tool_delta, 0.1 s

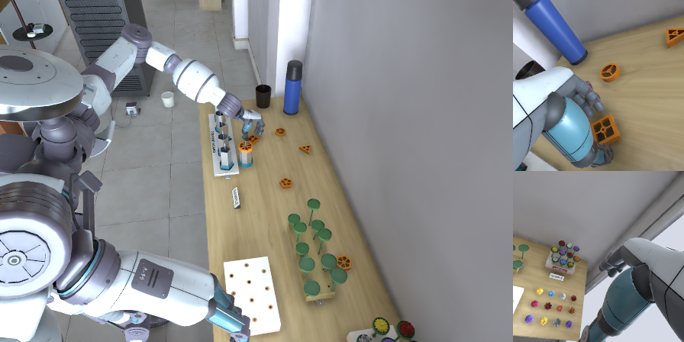R -94 484 177, 0 100 0, 99 0 -12, 119, tips 21 -14 152, 30 130 154, 6 130 155. L -15 1050 1241, 1 100 0, -66 0 -75, 62, tips 21 -17 153, 34 -99 155, 9 -99 154. Base. Camera 1931, 0 72 69, 100 0 0

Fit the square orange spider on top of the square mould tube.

R500500500t500500500 L500500513500500500501t500500500i500500500m500500500 B500500500
